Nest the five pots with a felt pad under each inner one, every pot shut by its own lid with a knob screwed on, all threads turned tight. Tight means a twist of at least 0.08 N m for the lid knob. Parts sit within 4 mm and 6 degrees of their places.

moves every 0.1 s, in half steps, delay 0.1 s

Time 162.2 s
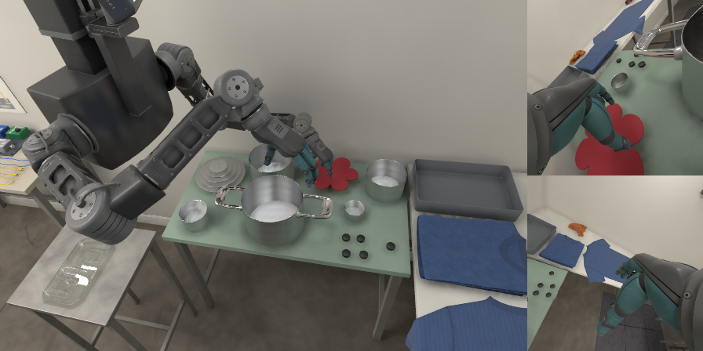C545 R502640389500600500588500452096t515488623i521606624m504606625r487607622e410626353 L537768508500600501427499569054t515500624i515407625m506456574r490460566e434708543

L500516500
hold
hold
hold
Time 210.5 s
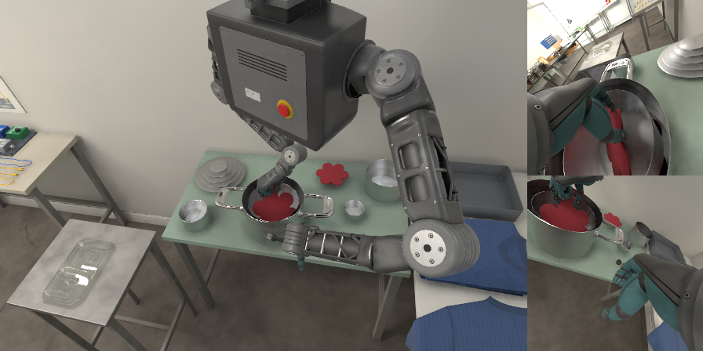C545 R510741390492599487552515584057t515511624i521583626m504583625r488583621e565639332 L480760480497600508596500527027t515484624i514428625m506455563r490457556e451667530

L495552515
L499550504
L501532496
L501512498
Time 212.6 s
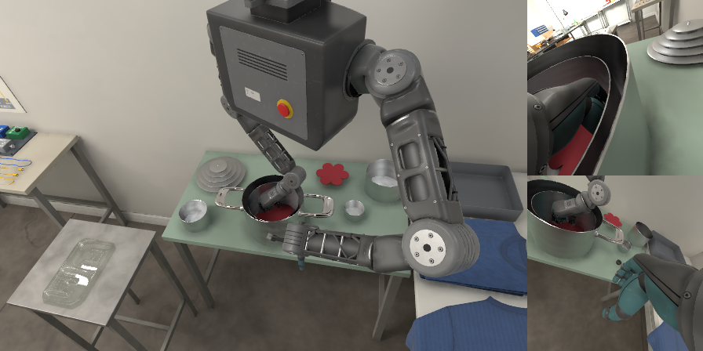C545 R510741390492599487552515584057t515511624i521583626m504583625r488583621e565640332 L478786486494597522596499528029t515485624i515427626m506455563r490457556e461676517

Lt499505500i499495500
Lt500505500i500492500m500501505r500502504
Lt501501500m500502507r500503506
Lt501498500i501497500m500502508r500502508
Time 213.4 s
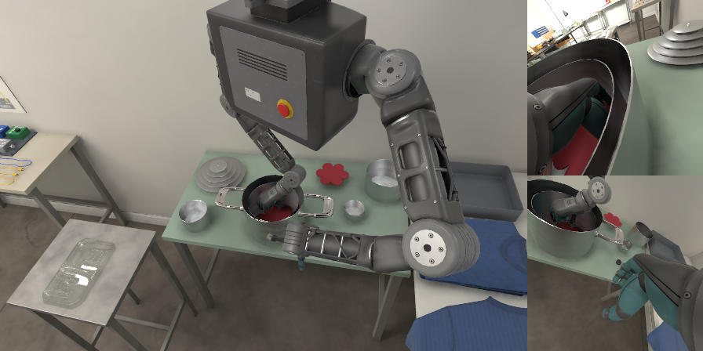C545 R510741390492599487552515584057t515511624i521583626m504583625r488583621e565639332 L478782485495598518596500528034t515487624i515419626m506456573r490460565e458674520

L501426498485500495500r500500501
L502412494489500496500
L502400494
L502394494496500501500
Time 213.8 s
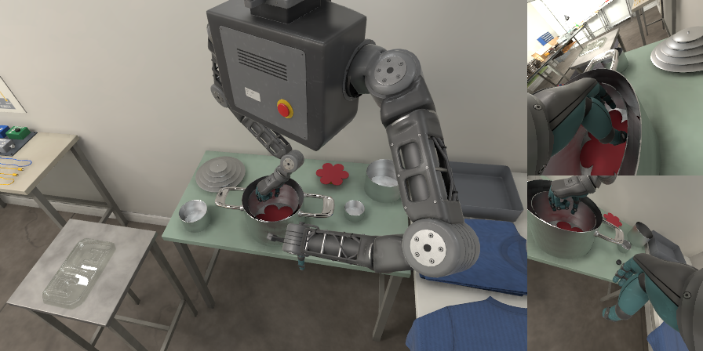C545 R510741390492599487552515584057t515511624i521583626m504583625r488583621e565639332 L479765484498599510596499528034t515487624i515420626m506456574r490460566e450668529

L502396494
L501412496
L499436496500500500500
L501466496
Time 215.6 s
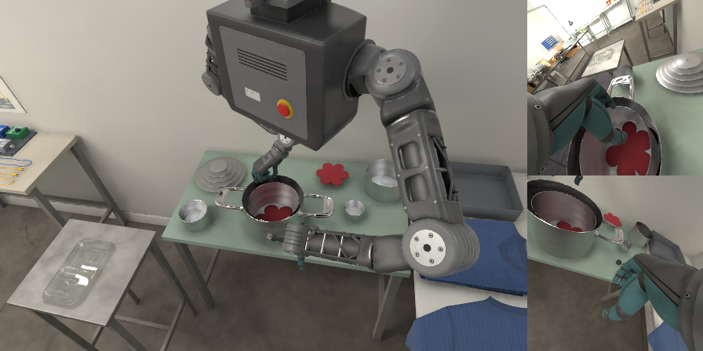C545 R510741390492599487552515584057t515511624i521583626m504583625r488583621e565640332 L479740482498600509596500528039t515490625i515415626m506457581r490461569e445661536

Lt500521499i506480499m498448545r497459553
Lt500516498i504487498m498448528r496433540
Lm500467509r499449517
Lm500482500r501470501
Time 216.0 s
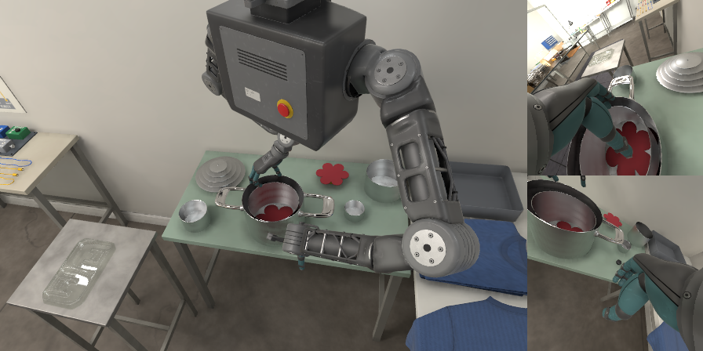C545 R510741390492599487552515584057t515511624i521583626m504583625r488583621e565640332 L479741482498600509596500528096t515511623i521395625m504403626r487404623e445661536

Lr501489499
Lr500494499
hold
R510500507500496500500t500489500i500510500m500511500r500511500 L510500503500494500500t500490501i500509501m500511499r500510500
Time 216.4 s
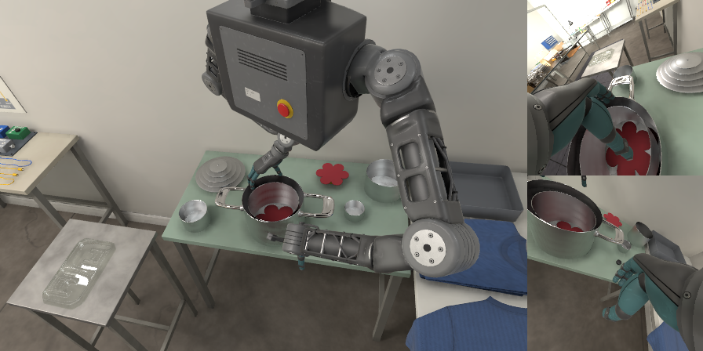C545 R510741390492599487552515584057t515511624i521583626m504583625r488583621e565640332 L479741482498600509596500528096t515512623i521395624m504394625r487394622e445661536

R533500527500488500500i500511500 L527502509500484500500m500512500r500512500
R564500550500480500500 L550504516499472497500m500505500
R588500572500472500500 L570506523499460497500t500498500i500501500m500501500
R602502583500466500500e583508522 L586506527499450497500t500493501i500504501m500502500
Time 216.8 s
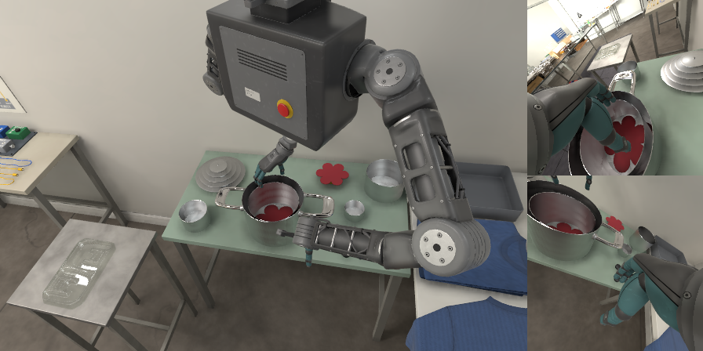C545 R521741398494599486541516590078t515500624i521593626m504593625r488594621e573640333 L487741485498600508590499544084t515502624i521403625m504403625r487405622e447661537

R609502587502464501500e589510531 L595508532501444496500t500498500i500503500
R610500588502464501500 L597508533501442496500t500494500m500501500
R609500587500464500500 L597508531501442496500t500501500m500501500
R609500587500462500500 L599508532501442496500
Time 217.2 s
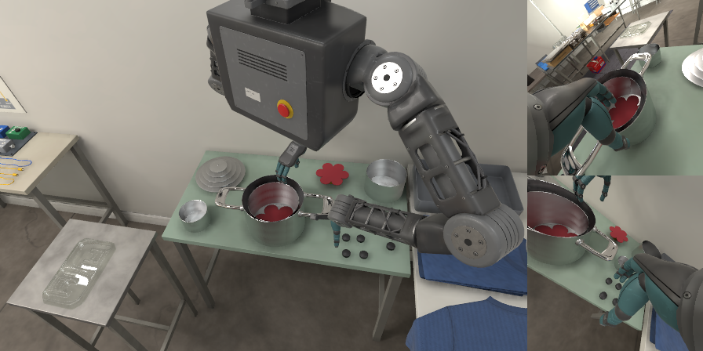C545 R542741416497599485517515597078t515500624i521594626m504594625r488594621e590642340 L506742491497600507565496576076t515498624i521407625m504406625r487405622e451663536

R609502585500462500500 L598508534501444496500
R607502585500464500500 L597510531501444496500
R607502585500464500500 L595512531503442497500
R607500587502464501500 L595516531503442497500
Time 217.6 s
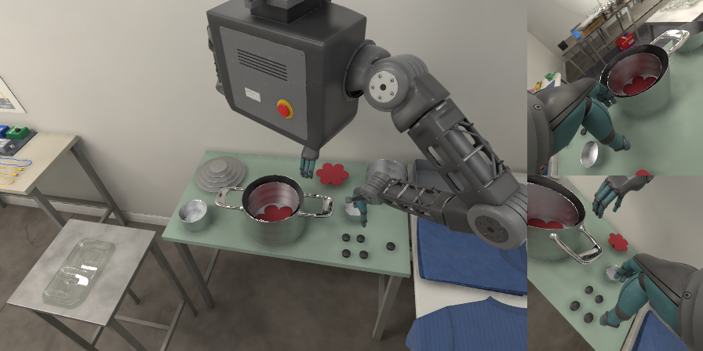C545 R564741434501599485492515598079t515500624i521594626m504594625r488594621e604642350 L526744498497600507531494595079t515500625i521407625m504406625r487405622e457666535

R609500585502464501500 L595518531503444497500
R609502585500464500500e570492577 L595520531503444497500
R609502587500464500500e566492582 L595520531505444497500
R610500590500464500500 L597522531505444497500
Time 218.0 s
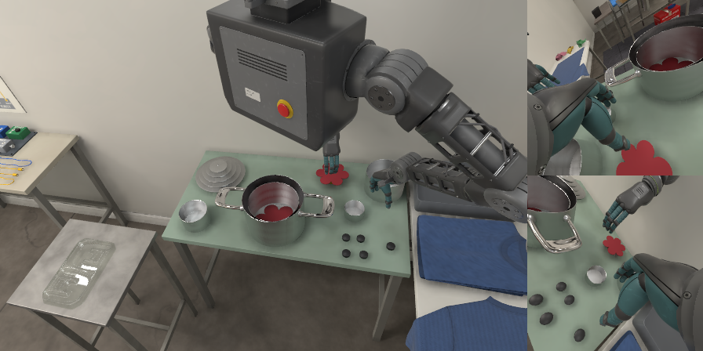C545 R585742451505599486467515593079t515500624i521594626m504594625r488594621e618641365 L545748505495600508491491599078t515500625i521407625m504406625r487405622e465669531

R609500587500464500500 L597522531505444497500
R611500586500464500500 L595522531505444497500
R609502585500464500500 L595520532504444499500
R600514582502466501500 L593520530504444499500
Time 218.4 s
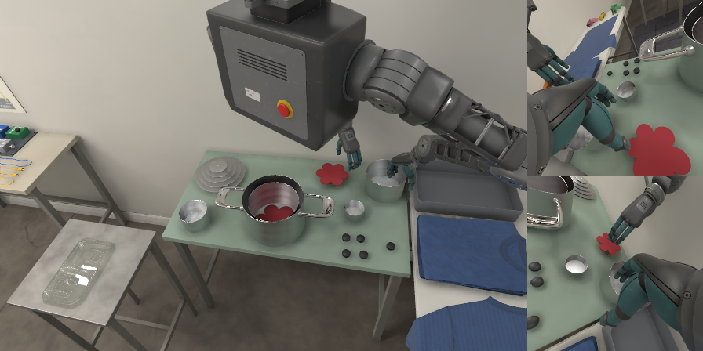C545 R607742469508599488445515582079t515500624i521594626m504594625r488594621e626641383 L564753511493599509454489588078t515500625i521407625m504406625r487405622e476672526

R586538572502470501500 L590520529504446499500
R561560551502478501500 L576518524504454499500
R532570525500488500500 L559514519504466499500
R509558505 L538508512504478499500
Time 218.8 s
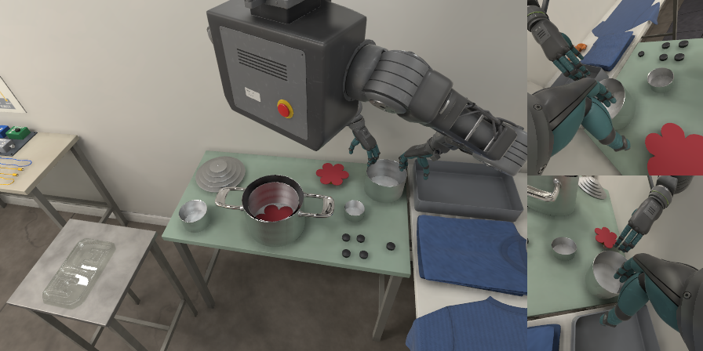C545 R620752481509599490433513573079t515500624i521594626m504594625r488594621e623649398 L579756517490599509428487568078t515500625i521407625m504406625r487405622e487672521

R499534496 L517504505
hold
R502500501 L500500500500500500500
hold
hold
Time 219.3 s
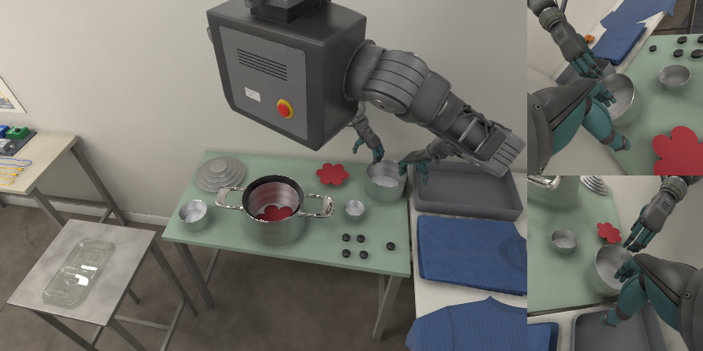C545 R620756480509599490432514572079t515500624i521594626m504594625r488594621e622651400 L582757517489599509425486565078t515500625i521407625m504406625r487405622e488672521

hold
R497524497 L496526505
R494546494 L495550509
R490558493 L491562510
R494550494 L493554510
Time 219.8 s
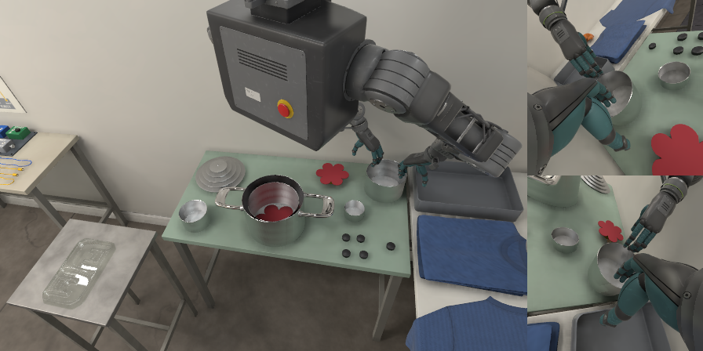C545 R619762479509599490432514572079t515500624i521594626m504594625r488594621e619655402 L581763518489599509425486565078t515500625i521407625m504406625r487405622e492672519

R502538492 L492542512
R507526490 L490528512
R512512489 L490514512
R513506487 L490504512
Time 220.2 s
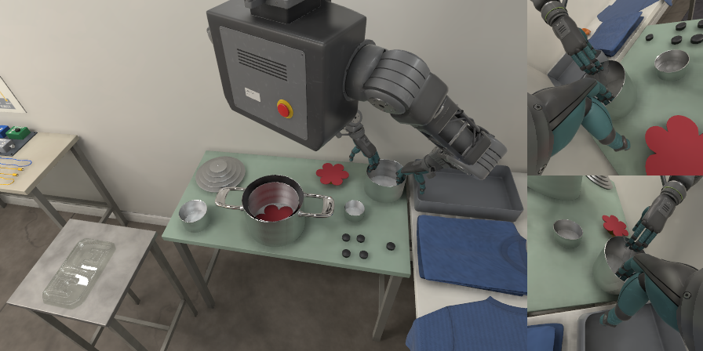C545 R620769478509599490432513573079t515500624i521594626m504594625r488595621e616658404 L579770521489599509425486565079t515500625i521406625m504406625r487405622e494672517

R511502487 L491502510
Ri501497500 Lr500502500
Rr500495501 Li501504501r500504500
Ri501494500m501496500r499494501
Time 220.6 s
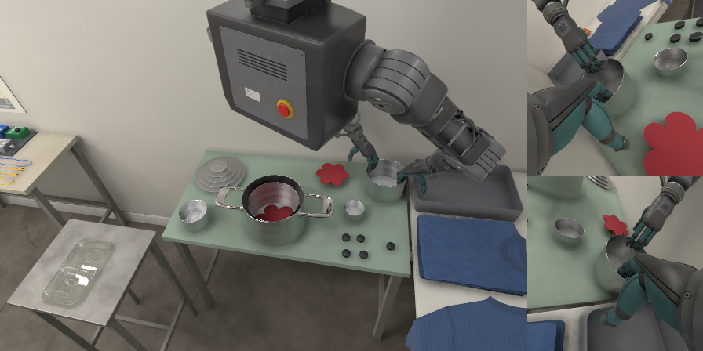C545 R620769477509599491432513572082t515500624i521597625m504597625r488598621e616658404 L578770521490599509425487565081t515500625i521403625m504404625r488403621e494672518

Rr499493501 Li501505501m500503500r500505501
Ri500493501m500495500 Li500506501r500506501
Ri500493501m500495500r499492501 Lm500504500
R509494492i500493501m500495500 L494494504i500507501r500507501
R509480492i500492501m500495500r500492501 L494480506i500507501m500505501
R509458492m500495500r500492501 L494460506i500508501r500508501
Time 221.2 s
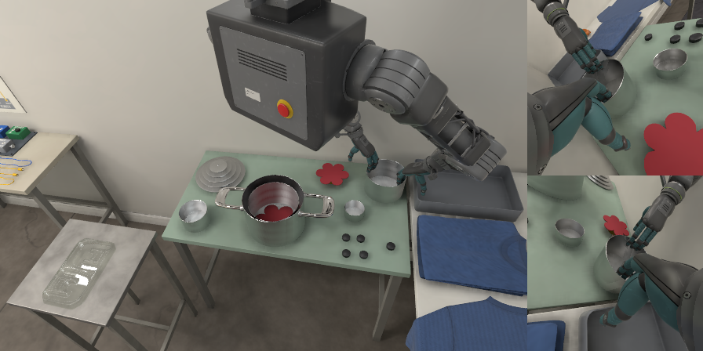C545 R620768477509599490432513572080t515500624i521596625m504595625r487596621e616657403 L578769521490599509426487566081t515500625i521404625m504405625r488403622e493672518

R510436495m500495500r500492501e536458465 L495438509
R510416495i501492501m500495500r500491501e543446459 L493418508i500508501r500508500
R511398493m500495500 L493400510i500508501m501505500r500508500
R509386492 L491390510i500509501
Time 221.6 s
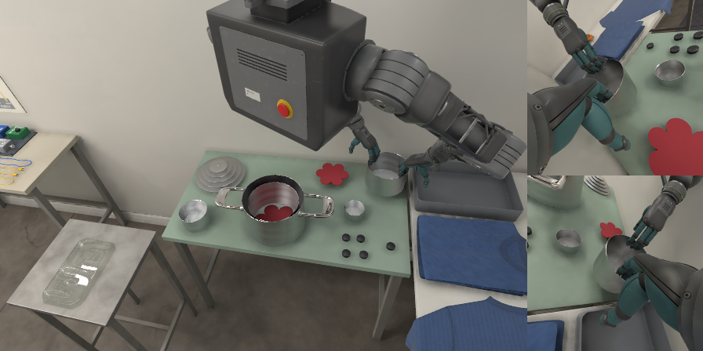C545 R620755477509599490432513572080t515500624i521595625m504594625r488596622e622651398 L578756521490599509426487565080t515500625i521404625m504405626r488404622e487672522

R505384491i500492501m500495500r499491501 L489386509m500505499r499508500
R501384490 L484386510r499509500
R495384488i500491501 L480386510i500510501m500505499
R469402479498506499500r499490500 L458404506501502503500
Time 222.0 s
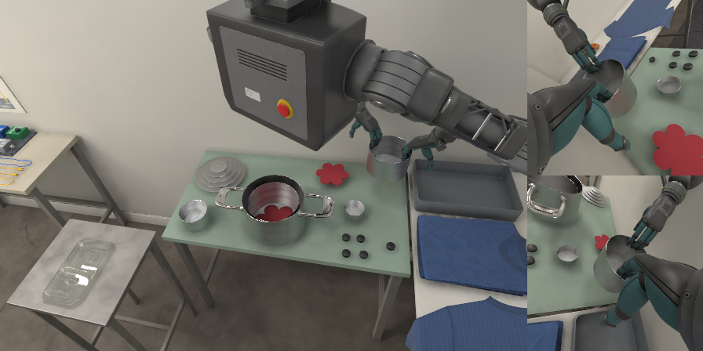C545 R618730477509599491432513572080t515500624i521595625m504594625r487596622e629637387 L577731520490599509426487566080t515500625i521405625m504405625r488404621e477670529

R426436468498512499500e506460449 L422436496501508503500
R386470455497514501500i500490501m500494500e496478453 L388470489501510503500i500510501r500510501
R367490451497514501500r500490500e490492459 L372492486501512503500i500511501m500506500
R365498450498516499500r500489500 L374498487501512503500
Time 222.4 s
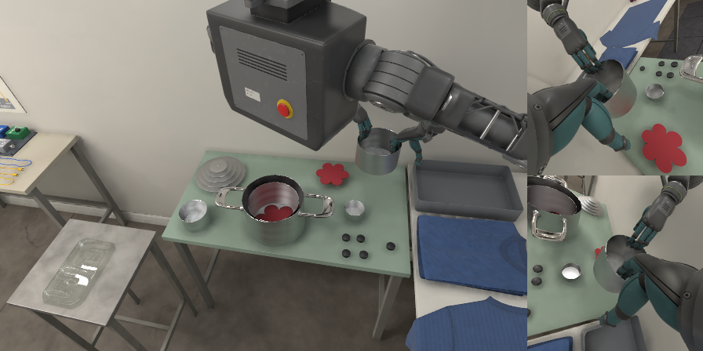C545 R598721470508599490437513576079t515500624i521595625m504594625r487595621e629633379 L560722517491599510431487571080t515500625i521405625m504406625r488404621e460667533

R365502450498516499500 L374502487499512502500
R363502450500516500500i500490501 L374502487501512503500i500511501r499510501
R363502450500516500500 L374502487502512501500
R361502449498516499500 L375500485502512501500i500512501r499511501
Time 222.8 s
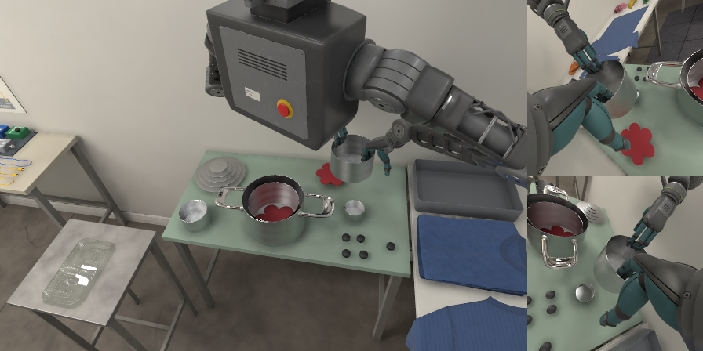C545 R570721462507599489445513582079t515500624i521595625m504594625r488595621e623640374 L537722512492599510438487577079t515500625i521405625m504406625r487405622e439660534

R360504451498516499500i501489501 L375502485501512503500
R360504451498516499500r500489501 L376502486501512503500
R360502451498516499500 L377502484501512503500
R360502451498516499500e421570491 L377500484502512501500m500505500
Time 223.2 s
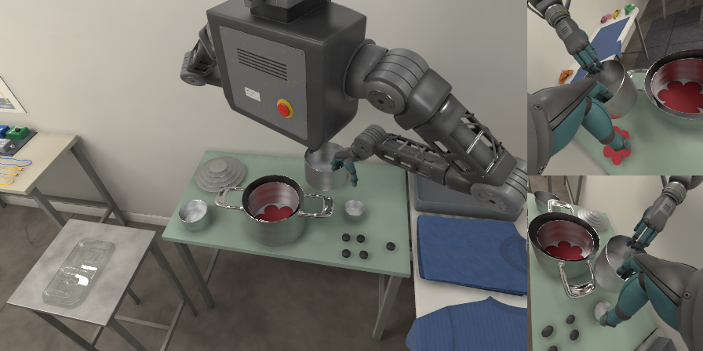C545 R542722453506599488453513587079t515500624i521595625m504594625r488595622e611654372 L513723506493599511445487583079t515500625i521406625m504406625r487405622e422645537

R358502450498516499500 L377500484502512501500r500511500
R358502452498516499500i500489501 L377500484502512501500
R356502450498514499500r499489500 L378502482501512503500
R358506452498514499500e386548489 L380506482502512501500i500511500
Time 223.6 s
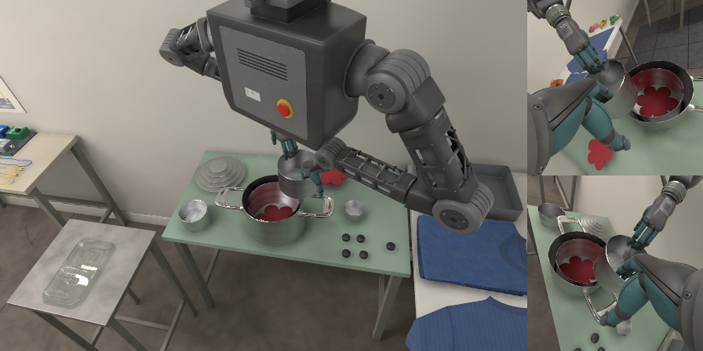C545 R514722445505599488462513591079t515500624i521594625m504594625r488594622e591667371 L490723500494599511453487587078t515500625i521407626m504407625r488405622e412625541

R362512452498514499500i500489501e387538491 L383512484502512501500
R389526460498512499500m500495499e409524494 L407526489502510501500r499511500
R436544471498508499500i500489501e449512496 L444544497
R478546483m500496499 L480544504i500509501m500503501
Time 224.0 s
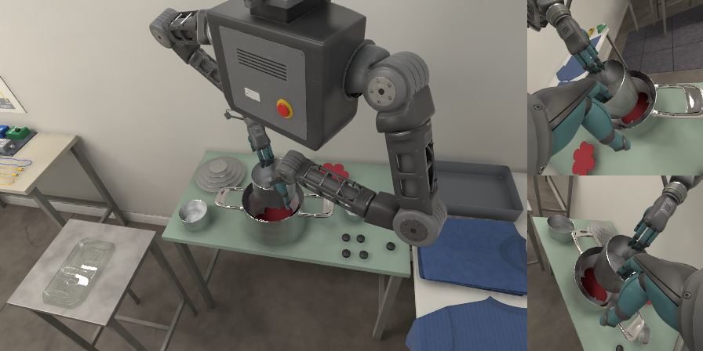C545 R492727439504599487468513594078t515500624i521594625m504593625r487594622e573673370 L472728496495599512460487591077t515500625i521408625m504408625r488406622e410616543

R498528487m500496500r500490500 L493526508502500501500m500503500
Lm500502500
Rm500497500
Rr500491500 Li500509501
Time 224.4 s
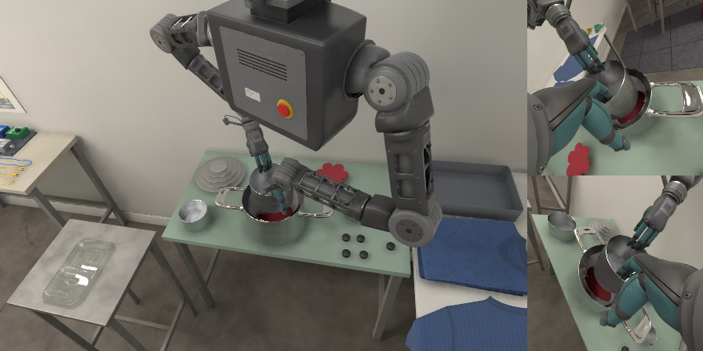C545 R491730439505599487469513594078t515500624i521594625m504593625r487594622e573673371 L471731496495599512460487591078t515500625i521407625m504407625r487406621e410618542

Ri501489501 Li500508501
Rm500497500 Lm499502500
Lr500510500
Rm500498500
R502504488 L497504510m500502500
R498518487496502499500i500490501m500498501r500492500 L496526507498498499500
R495538484492502498500 L492552504496498499500m500502500
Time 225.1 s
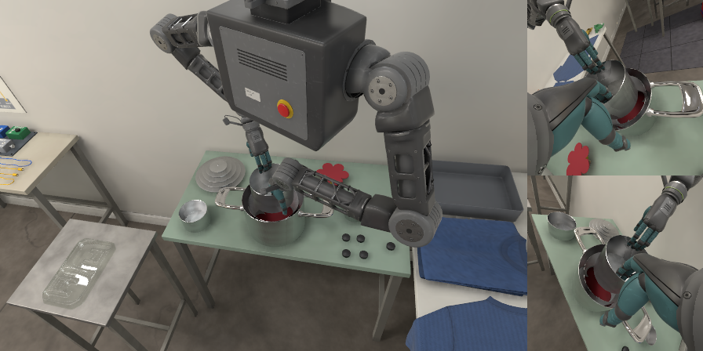C545 R491730439504599487469513594078t515500624i521594626m504593625r488594621e573673371 L471732496495599512460487591078t515500625i521407626m504407625r488405621e410619541

R495566484 L494578504
R498590487 L496594507
R502602488e497506516 L499602508m500501500r499510501
R501602490m501498500 L499602510i501508500
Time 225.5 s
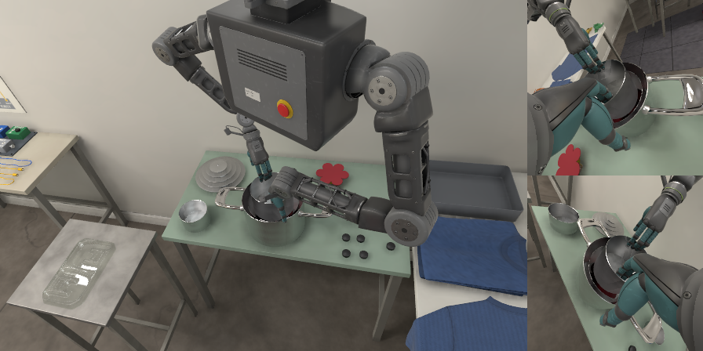C545 R490744438506599485470516594079t515500624i521594626m504593626r488594621e570675373 L471748495495599509460490591078t515500625i521407626m504407625r488406621e411633534

R501588490 L499588510i501507500m501501500
R501570490497500501500 L499570510
R501540490m500499499r499492501 L497540510
L498516512
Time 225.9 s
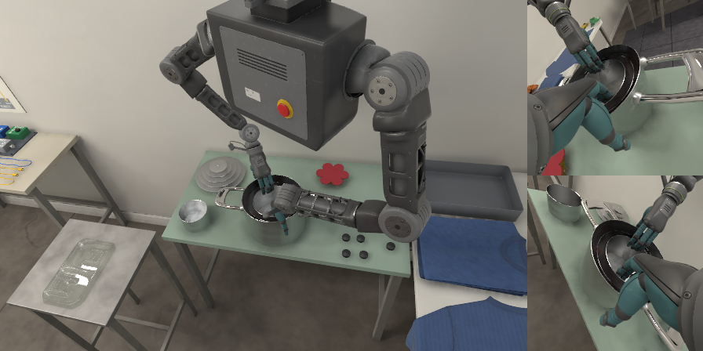C545 R490760438505599484469517594078t515500624i521594626m505593626r488594621e568676377 L471764495495599509460490591078t515500625i521407625m504406625r487405622e414644529

Rr499493501 Li500507501
R501502490i501490500
Rr500493500
Rm499499500 Li500506501
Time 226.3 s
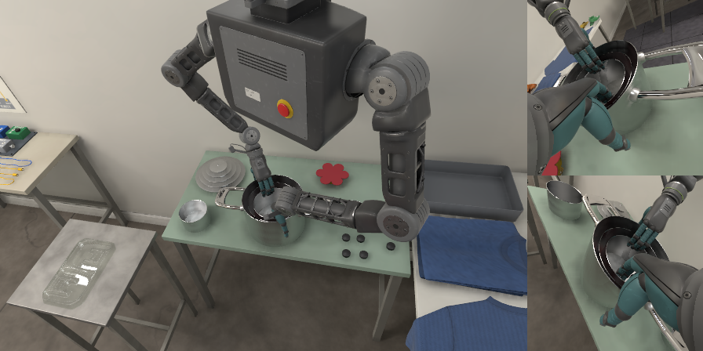C545 R490761438505599484469517594079t515500624i521594625m504594625r487594622e568676377 L471765495495599509460489591078t515500625i521407625m504406625r487405622e414644529

Lm499501500r500511500
hold
hold
R504506493 L500506513
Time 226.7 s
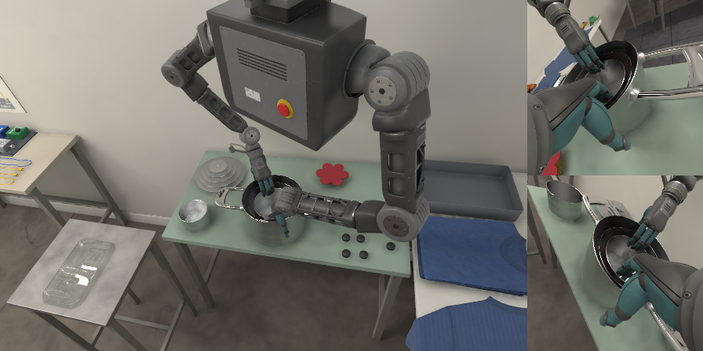C545 R490761438505599484469517594078t515500624i521594625m504593625r487594622e568676377 L471765495495599509460489591079t515500625i521407626m504406625r488405622e414644529

R504514493m500499501r500494500 L502514513m500501499r499511500
R502518492 L500518513
R497516491 L496514511
Ri500490501m500499500 L494508511i500506500
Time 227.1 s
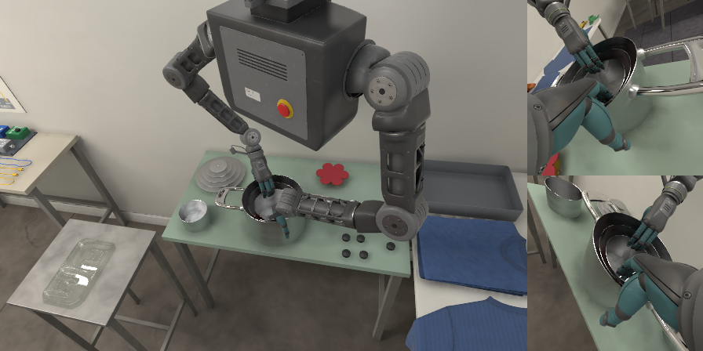C545 R491764438505599484469517594078t515500624i521593625m504594626r488594621e567677378 L471767495495599509460490591078t515500625i521407626m504406625r488406622e415646528

Ri500491501 L496504511
R501504492r500495501 L498504508
R499504496m501500500 L499504504m500500501
R499502497 L500502500i500504501
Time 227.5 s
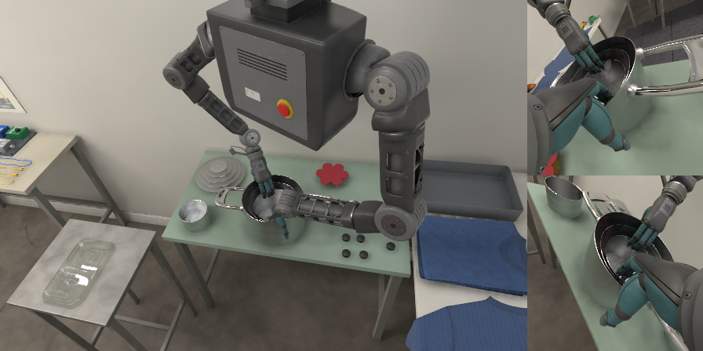C545 R490764438505599484469516594078t515500624i521592625m504593626r488593622e567677378 L471768495495599509460490591077t515500625i521408625m504407625r487407621e415646528

R498502499 L501502498
R496502505i500494501m500501500r500497500 L504502493r500507500
R495502509r500498500 L505502491i500501500
Ri501497501r499500500 L504500493500500500500i500498500r500504500
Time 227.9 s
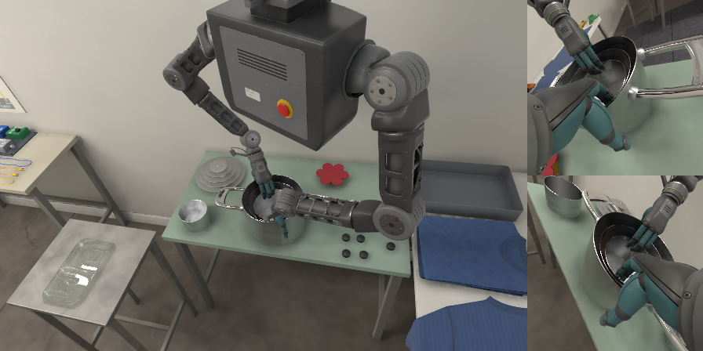C545 R490765440505599484470517594076t515500624i521588626m504594626r488589622e566677379 L471768493495599510460489591076t515500625i521411626m504407625r487412621e415647527

Ri501499500r500504500 Li500496499r500501501
Ri501501500r500505500 Li500496499r500498501
Ri500502500 Lr500497501
Ri500503500 Lr500495500
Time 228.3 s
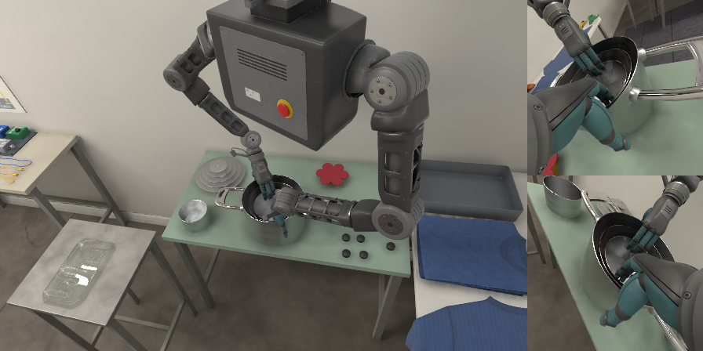C545 R489765440505598483469517594077t515500624i522589626m504594626r488594622e566677379 L472768493495599510460489591078t515500625i521407625m504407625r487411622e415647527

Ri499504499 Lr500495499
Ri499504499 Lr500495499
hold
hold
R501480503 L498478499
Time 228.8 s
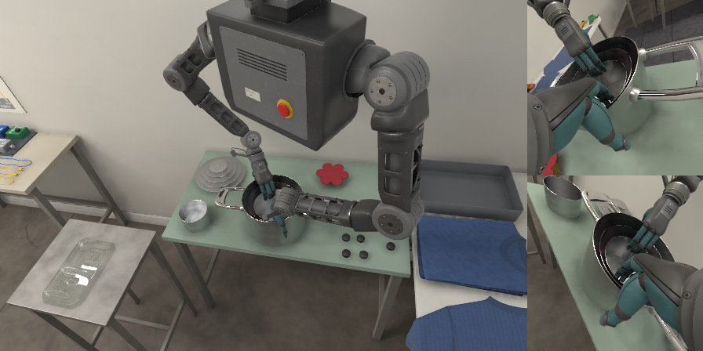C545 R489765440505598483469517594079t515500624i521593626m504594626r488594622e566677379 L472768493495599510460489591078t515500625i521407625m504407625r487406622e415647527

R501460503e514498494 L498454499
R499444502e516496490 L497438501
R499440502e514494490 L497432501
R498432499e511492485 L499422502
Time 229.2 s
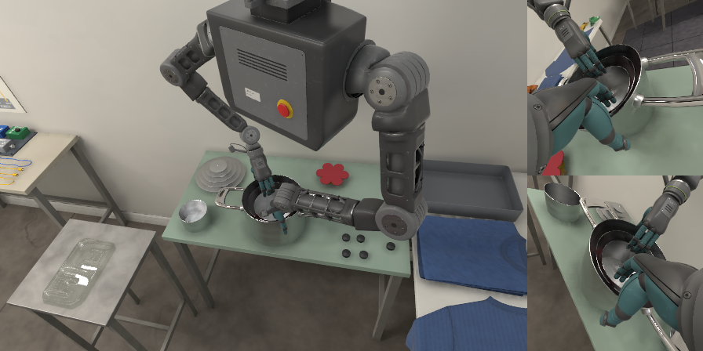C545 R489757440505599484469517594079t515500624i521593625m504594626r488594622e568677377 L471759493495599510460489591078t515500625i521407625m504407625r487406621e412639531

R500426500e509494486 L497414501
R498432499e506496487 L500422500
R500448500501500498500 L500438500
R500472500 L501466498
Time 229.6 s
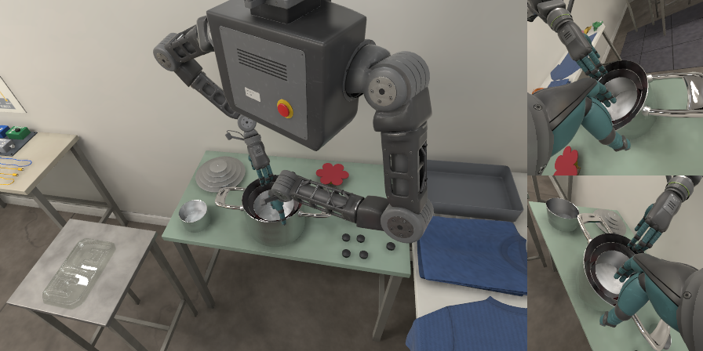C545 R489743440505599484469517594079t515500624i521593625m504594626r488594622e570675375 L471743493495599510460489591078t515500625i521407625m504407625r487406621e409628536

L500488500
hold
hold
hold
hold
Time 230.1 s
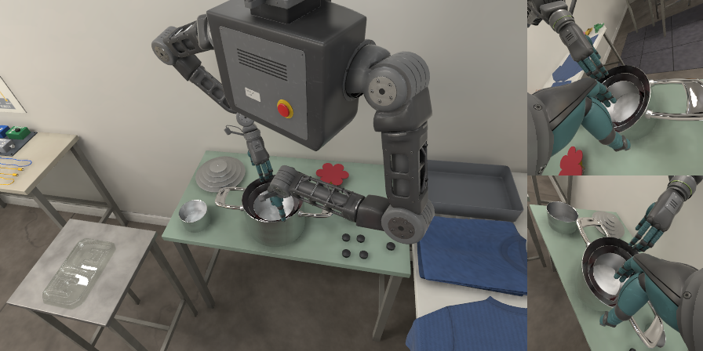C545 R490741440506599484470517594079t515500624i521593625m504594626r488594622e570675374 L471740493495599510460489591078t515500625i521407625m504407625r487406621e409627537

hold
R497500501
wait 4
Lt500502500i499498501m500505499r500501500
Lt500505500i497494500m500523492r500517498
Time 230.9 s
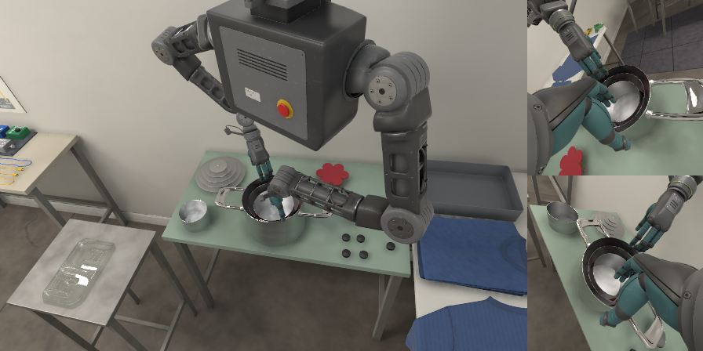C545 R489741440506599484470517594079t515500624i521593625m504594626r488594622e569675375 L471740493495599510460489591079t515500625i521406625m504407625r487406621e409627537

Lt500509499i496491499m501544471r501545480
Lt500509499i495491498m502542455r503552456
Lt500507499m501525459r503534450
Lt500504499m500508478r502512468
